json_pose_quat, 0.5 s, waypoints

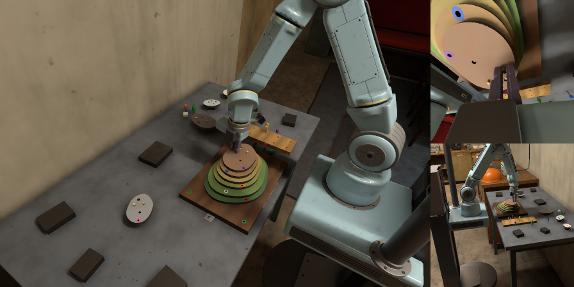R 418 79 894, 0 0 -100, 98 -19 0, 7. Base. Camera 165 674 1445, 37 -67 -64, -85 -52 5
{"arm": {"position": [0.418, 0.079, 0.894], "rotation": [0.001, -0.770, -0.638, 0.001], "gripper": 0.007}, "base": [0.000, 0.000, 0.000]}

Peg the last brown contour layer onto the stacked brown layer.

{"arm": {"position": [0.418, 0.079, 0.892], "gripper": 0.022}}
